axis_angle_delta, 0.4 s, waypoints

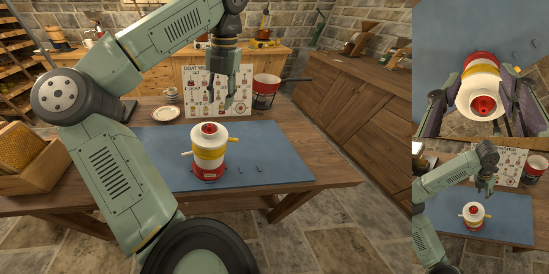R 642 -89 295, -2 0 -100, -57 -82 1, 51. Base. Head -5 45. Camera 237 -7 529, 70 -6 -71, -9 -100 0

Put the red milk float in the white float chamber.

position: 5.4 -3.1 0.7; rotation: -0.14 -0.99 -0.02 0.6; gripper: 8.0
